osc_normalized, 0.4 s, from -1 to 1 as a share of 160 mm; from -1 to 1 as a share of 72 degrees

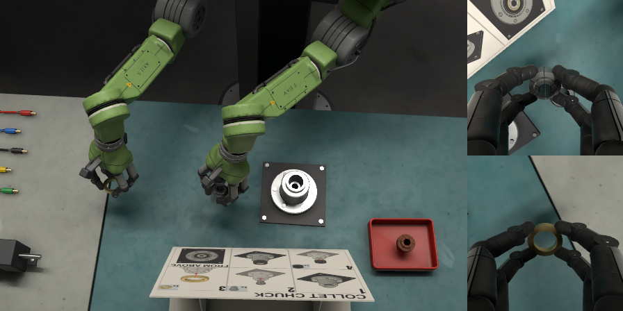R 515 -313 969, 33 -9 -94, -32 -95 -3, 22, tips 19 -19 146, 18 19 146, -18 18 146, -18 -19 146. L 491 -62 991, 28 -18 -94, -49 -87 3, 16, tips 19 15 146, 18 -16 146, -18 -16 146, -18 16 146. Base. Camera 859 82 2175, -36 -10 -93, -19 98 -3

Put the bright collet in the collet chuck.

[0.001, 0.002, 0.000, 0.000, 0.000, 0.000, 0.88, 0.000, 0.000, 0.000, 0.000, 0.000, 0.006, 0.000, 0.006, 0.000, 0.000, 0.000, 0.000, -0.208, 0.544, 0.107, 0.023, 0.035, 0.095, 0.99, 0.000, 0.000, 0.000, 0.000, 0.000, 0.000, 0.000, 0.000, 0.000, 0.000, 0.000, 0.000, 0.000, 0.000, 0.000]
